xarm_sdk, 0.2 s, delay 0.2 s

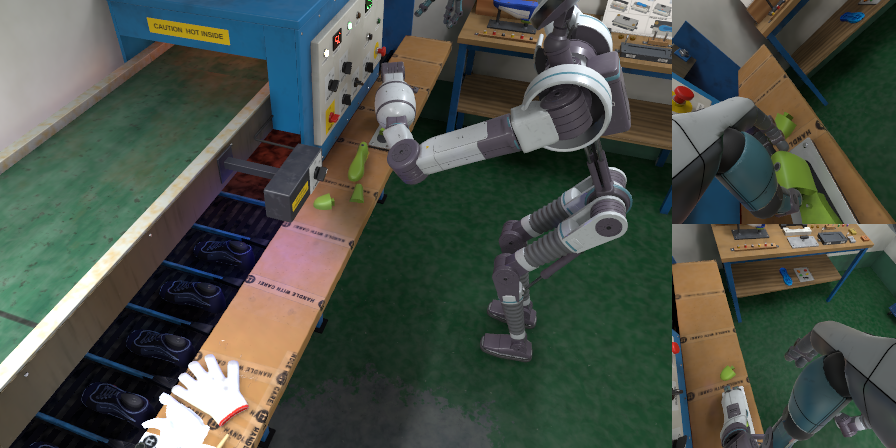R 551 -250 490, 42 13 -90, -62 -68 -39, 119, tips 21 -14 152, 30 130 154, 6 130 155. L 675 -268 82, 16 -1 -99, 1 100 -1, 56, tips 21 -20 153, 30 -96 154, 6 -96 155. Base. Camera 198 1692 1274, 26 -69 -67, -94 -35 0
right.set_servo_cartesian([551.5, -250.0, 490.2, -156.5, -11.9, -47.4])
right.set_gripper_position(850)
right.move_thumb(21.3, -13.6, 151.9)
right.move_index(29.9, 129.6, 153.6)
right.move_middle(5.8, 130.3, 154.5)
left.set_servo_cartesian([674.6, -267.6, 81.5, -179.3, 9.3, 179.6])
left.set_gripper_position(398)
left.move_thumb(21.2, -19.6, 153.1)
left.move_index(30.0, -95.7, 154.5)
left.move_middle(5.6, -95.7, 154.7)
base.move(0.0, 0.0, 0.0)

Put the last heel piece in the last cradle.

right.set_servo_cartesian([551.0, -250.1, 490.5, -156.5, -11.9, -47.4])
right.move_thumb(21.2, -13.5, 151.9)
right.move_middle(5.7, 130.2, 154.5)
left.set_servo_cartesian([674.6, -267.7, 75.7, -179.3, 9.3, 179.6])
left.set_gripper_position(292)
left.move_thumb(21.6, -31.6, 152.0)
left.move_index(29.2, -88.0, 153.5)
left.move_middle(5.9, -90.9, 153.7)
base.move(0.0, 0.1, 0.0)
